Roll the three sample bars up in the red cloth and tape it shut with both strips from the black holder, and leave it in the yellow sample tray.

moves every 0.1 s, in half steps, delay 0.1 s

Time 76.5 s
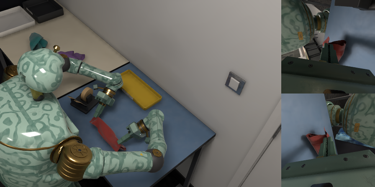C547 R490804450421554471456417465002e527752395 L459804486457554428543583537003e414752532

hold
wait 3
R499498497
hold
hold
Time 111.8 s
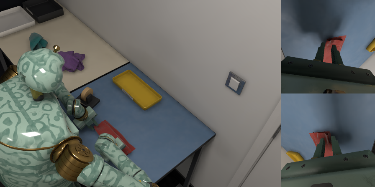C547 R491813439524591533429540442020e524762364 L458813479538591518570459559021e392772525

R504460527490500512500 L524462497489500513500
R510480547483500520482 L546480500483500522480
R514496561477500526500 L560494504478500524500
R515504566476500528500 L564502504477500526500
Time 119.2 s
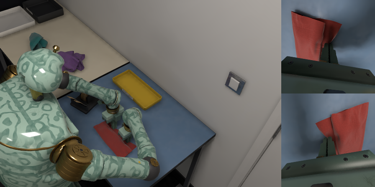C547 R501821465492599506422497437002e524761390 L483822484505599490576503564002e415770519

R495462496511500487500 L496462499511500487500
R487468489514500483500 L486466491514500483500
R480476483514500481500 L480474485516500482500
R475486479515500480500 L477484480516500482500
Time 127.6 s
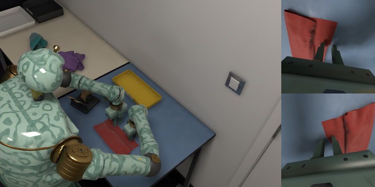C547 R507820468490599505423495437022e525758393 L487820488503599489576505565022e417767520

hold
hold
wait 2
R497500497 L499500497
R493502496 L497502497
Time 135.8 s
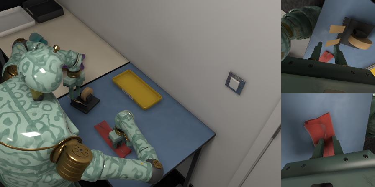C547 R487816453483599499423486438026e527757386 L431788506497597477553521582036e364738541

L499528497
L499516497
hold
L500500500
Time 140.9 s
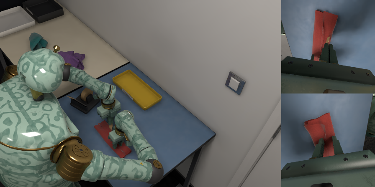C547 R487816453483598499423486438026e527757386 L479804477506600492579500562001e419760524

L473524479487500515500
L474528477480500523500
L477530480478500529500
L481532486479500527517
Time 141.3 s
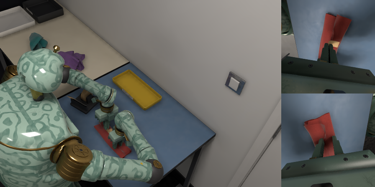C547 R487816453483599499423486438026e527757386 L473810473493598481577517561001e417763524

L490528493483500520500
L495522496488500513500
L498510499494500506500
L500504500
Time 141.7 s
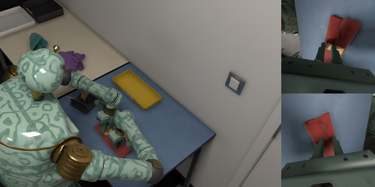C547 R487816453483599499423486438026e527757386 L471816471480594471574534558018e418765521

hold
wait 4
L498502499
L499506497
L499506497
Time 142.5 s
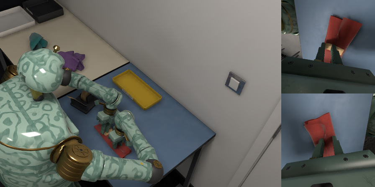C547 R487816453483598499423486438026e527757386 L471816471480594471574534558018e418765521

L497506497
L495504496
L492502493499500502507
L490502493
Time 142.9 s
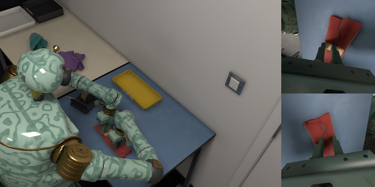C547 R487816453483598499423486438026e527757386 L471816471480594471574534559019e418766521

L490502493500500500510
L490500493
L494504494499500502508
L494502494
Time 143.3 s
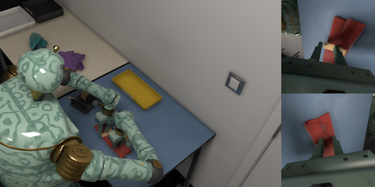C547 R487816453483599499423486438026e527757386 L469815469481594471574534559041e417765521

L497504497499500502504
hold
L498506499
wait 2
L500496500500500500500
L501486503501500498491
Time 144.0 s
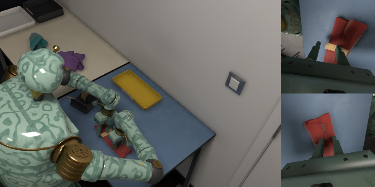C547 R487816453483599499423486438026e527757386 L469815469480594471574534559045e417765522

L508488507507500490500
L515496513515500480482
L518504516521502475500
L520506517521502475497
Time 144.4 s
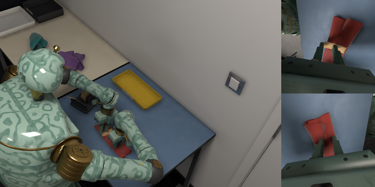C547 R487816453483598499423486438026e527757386 L471813471487596476576525560026e417764523

L517510514517500478500
L510514507514500483500
L503520503508500488500
L502520501505500491500
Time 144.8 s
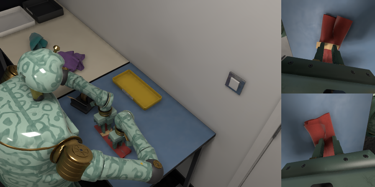C547 R487816453483598499423486438026e527757386 L474815473502599489579505561023e414766522

L500514500
R499502497 L498502499
R501490498 L498488499
R502474501 L495470503e504488508
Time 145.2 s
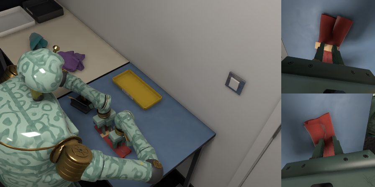C547 R487816453483598499423486438026e527757386 L474817473506599491579500561023e413768522

R508452501502500501500 L478448516499496502500
R518438497504500499500 L454438532497492503504
R541432496509500499500 L433442546494488504500
R563432495513498500503 L419452556493486508506
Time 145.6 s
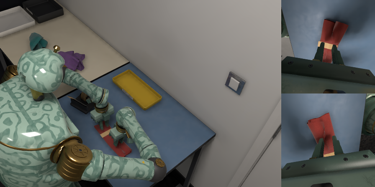C547 R490807453483598501423487437026e530752385 L470808477506599490577502564023e410763527

R573432494515498500500 L413456561493486508500
R574434492515500500500 L413456561493486508500e401456540
R571436493513500498500 L412458560493486508500
R567440494513500498500 L412460560493486508504
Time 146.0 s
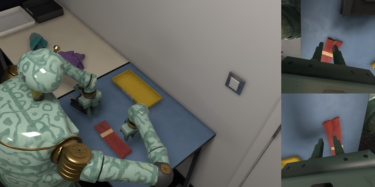C547 R504793451483598511424494436029e534743375 L453798489503599486570508571029e392753538

R551454497509500499500 L413458561493484508500
R532472498506500500500 L413458561493484508500
R515486499 L416458559491486508500
L419460556491488508503
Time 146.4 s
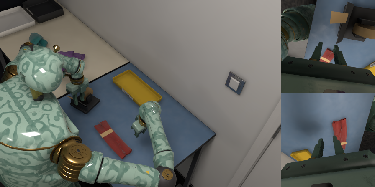C547 R515783451484597518424499435029e535738369 L435790502500598481561515578033e369741541

L437468545494490506500
L459480529496492505500
L479490514
hold
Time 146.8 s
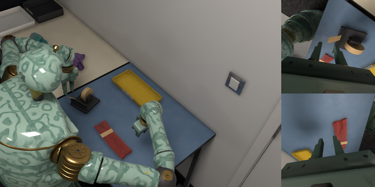C547 R516783451484597518424500436029e535738368 L422783511498597477554521581036e352730539

hold
hold
L500512500
L500524500
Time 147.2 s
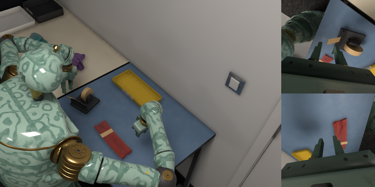C547 R516783451484597518424499436029e535738368 L421783512497597476554521582036e351730538

L500536500502500501500
L498544499
L500540500
L500530500
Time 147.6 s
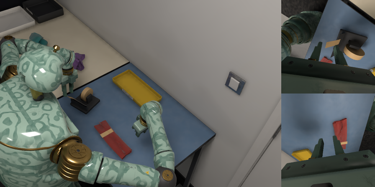C547 R516783451484597518424500436029e535738368 L421790512497597477554521582036e351732538

L500516500
hold
hold
L498498499500500500464
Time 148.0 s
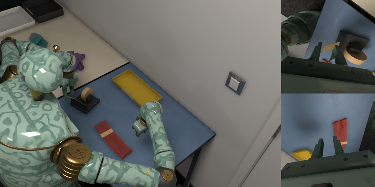C547 R516783451484597518424500436029e535738368 L421794512497597477554521582036e352734538

hold
hold
hold
hold
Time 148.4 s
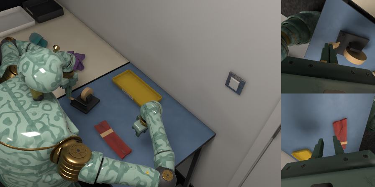C547 R516783451484597518424499436029e535738368 L421794512497597477554521582001e351734538

hold
L504494508
L510486514
L513478519
L513470519
L509456511
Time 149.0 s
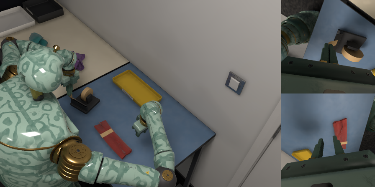C547 R516783451484597518424499436029e535738368 L422792515497597477554521582001e353733538

L508442501
L523450482501504498500
L544470466503506497500
L563492455503508497500
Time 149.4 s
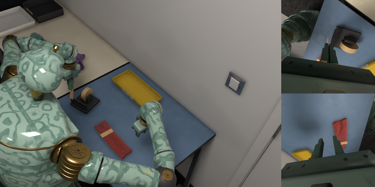C547 R516783450484597518424500436029e535738368 L426782515497597478555520581001e356732540

L571508449504510495500
L571514447504510495500
L571516447506508496500
L571514447506508496500
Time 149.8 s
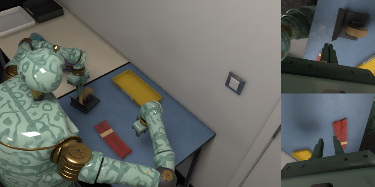C547 R516783451484597518424499436029e535738368 L440782505499598480560516578001e374738543

L571514447504510495500
L572514445504510495500e594532482
L571514447504510493500
L573516448504508493500
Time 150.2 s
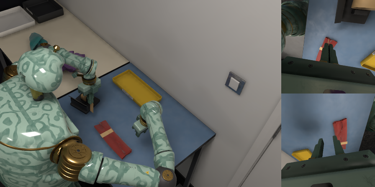C547 R516783451484597518424500436029e535738368 L455785494500599484566512574001e395744541

L573514448504508495500
L571514447504510495500
L571514447504510495500e577520455
L573514448504510493500e573522450
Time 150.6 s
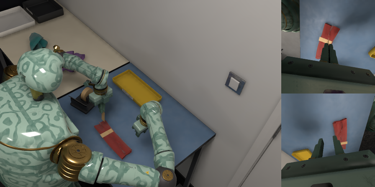C547 R516783451484597518424499436029e535738368 L470789483502599487571508570001e413748534

L573516448504510493500e570518447
L571516447504508495500e566516445
L568514450504508495500e560514444
L555510461504508495500
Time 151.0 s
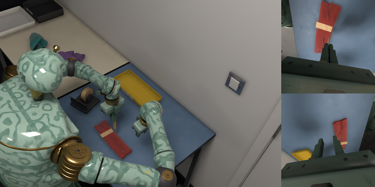C547 R516783451484597518424499436029e535738368 L486792471504599490576503565001e429751523

L538508472
L519504487
hold
hold
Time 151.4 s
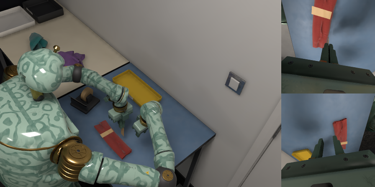C547 R516783450484597518424500436029e535738368 L495794465506599492578501563001e436752515

L498500499501502498500
hold
hold
hold
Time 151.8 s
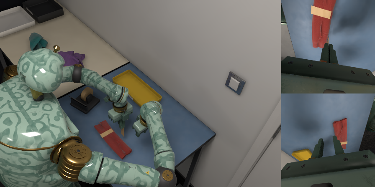C547 R516783450484597518424499436029e535738368 L495794465507599492579500562001e436753515

L496514501500496500500
L493530502500492500500
L491536501500492500500
L492534499
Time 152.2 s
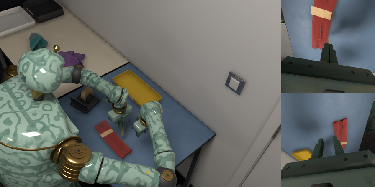C547 R516783450484597518424499436029e535738368 L494797465507599492577500564001e435755515

L489530494500498500500
L485528487
L480522483497500503500
L475520479494500506500
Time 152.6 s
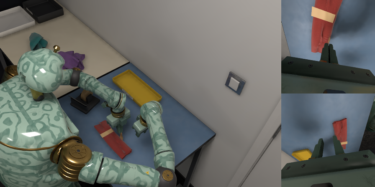C547 R516783451484597518424499436029e535738368 L492804464507599492575500566001e433759514

L474522477487500515500
L474526475480500523500e494522486
L479530481477500526500
L483532486478500524517
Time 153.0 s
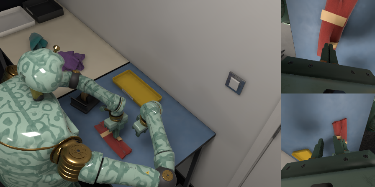C547 R516783451484597518424500436029e535738368 L487809459496598483574514565001e431763512

L490528493481500519500
L496522494488500513500
L499510497494500506500
L498502499
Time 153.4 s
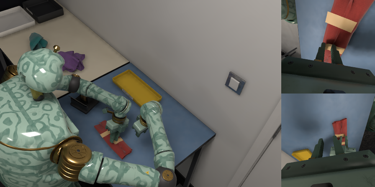C547 R516783451484597518424499436029e535738368 L484815458482594470571533562018e431766509

hold
hold
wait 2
L500500500
L498502499
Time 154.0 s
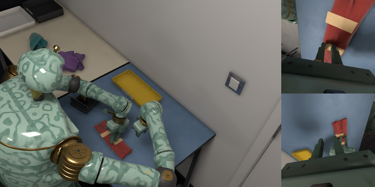C547 R516783451484597518424499436029e535738368 L484815457481593469571534562018e431766509

L499504497
L499506497
L497506497
L496504494
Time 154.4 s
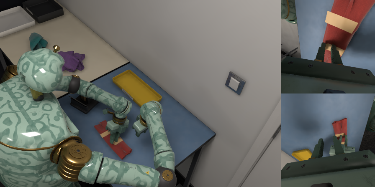C547 R516783450484597518424500436029e535738368 L484816457482593469571534562018e431766509

L492502493500500500507
L490502493
L489502494500502500510
L490500493
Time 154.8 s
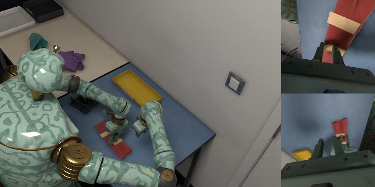C547 R516783450484597518424499436029e535738368 L483815456482593469571534562034e430766509

L492504493499500502509
L494502494
L495504496499500502503
hold
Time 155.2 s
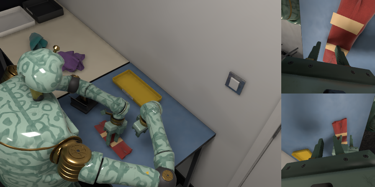C547 R516783450484597518424500436029e535738368 L482815455482594470571534562046e430766509

hold
hold
L497494501500500500500
L501486504503500499491
L508488509509500490500
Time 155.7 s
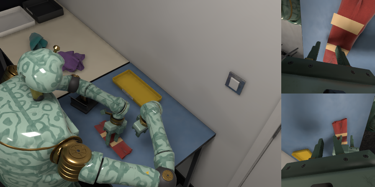C547 R516783451484597518424499436029e535738368 L482814455482594470571533562046e430766510

L513496511516500482482
L516504516521500475500
L517508518522500476497
L515512513519500479500
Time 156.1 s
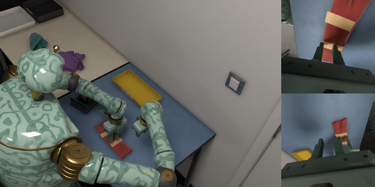C547 R516783450484597518424500436029e535738368 L485814458495598482574516565023e430765511

L510514507514500483500
L503518503510500488500
L500518500506500494500
L498512499503500497500
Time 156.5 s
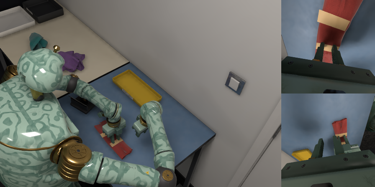C547 R516783451484597518424499436029e535738368 L487817460506599491576501566023e428767511

R498502499500500500509 L498504499
R490512497499498497500 L498490499
R480524496497498497522 L497472503500500500514
R463544492494498494500 L481456521e489482528
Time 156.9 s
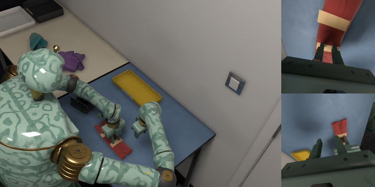C547 R515785450485597518424500435052e535739368 L486816460507599492575500566023e428767511

R447562489490498491522 L461450542500500500529
R439572487490498491500 L442462563
R441570487490498491508e486544523 L432476575499500502521
R453556489492498493500 L428484580
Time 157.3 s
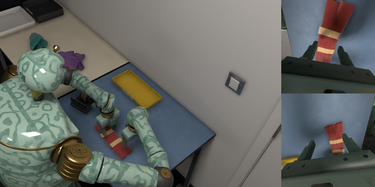C547 R504798448490599511425500434090e533745372 L478808470507599492575500566075e422763520

R471534493496498494500 L431486577500500500508
R487516496 L448490559
L464494539e453494521
L483498520e477500507
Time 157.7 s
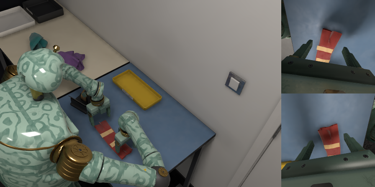C547 R498805447493599508425501433090e531750375 L466805484508599492575500566090e405759531

hold
hold
hold
R499498497 L499498497
R497498495 L497498495 B502501500
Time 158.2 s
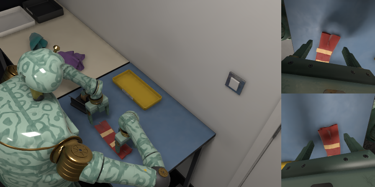C547 R499805447493599508425500433090e531750375 L464805485507599492575500566090e402759532

R499500491 L497500489 B503503500
R498500487 L498500487 B505505501
R498500480 L497500482 B506506501
R495498477 L498498479500502500500 B508507501
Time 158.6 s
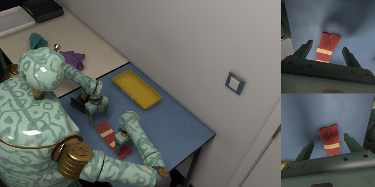C547 R498805447493599508426501433090e532750375 L464805485507599492575500566090e403759534

R496500473 L498500474 B509508501
R496500472500502500500 L496500472 B510509501
R495500469 L495500469 B511510501
R494498467 L498498468 B512510501
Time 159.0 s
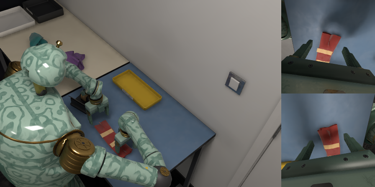C547 R498805446493599508425501434090e533749375 L464805485507599492576500565090e407760537

R494498467 L496498467 B512510502
R496500467 L496498467 B512511502
R496500467 L496498467 B512511502
R494498467 L495500469 B512511501
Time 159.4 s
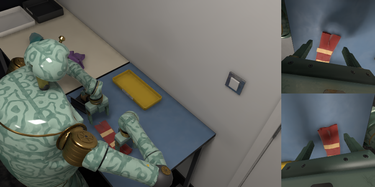C547 R499805447493599508425501433090e534749376 L464805485507599492575500566090e411761542

R495498469 L497500470499502502500 B511510501
R496500472497502501500 L496500472 B510509501
R496500473 L498498474 B509508501
R495498477500500500500 L497498478e510510488 B508507501
